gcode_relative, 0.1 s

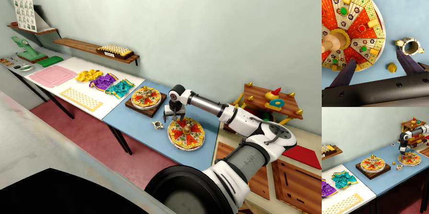R 623 152 885, -1 0 -100, -54 84 0, 93. Base. Camera 239 37 1447, 59 31 -74, 47 -88 0

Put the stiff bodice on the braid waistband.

G91 G1 X-8.9 Y18.4 Z-3.5 A-0.1 B0.1 C-6.7 S93.0
